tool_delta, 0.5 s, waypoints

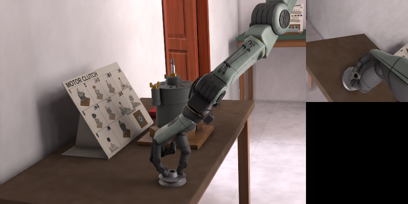R 20 502 1196, 0 100 0, -100 0 8, 22, tips 20 33 148, 31 74 150, 7 74 149, -13 48 75. Camera 539, -2 24 97, 100 7 0

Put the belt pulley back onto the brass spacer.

R499500484500500500485t502521494i498491497m500490496r500501495
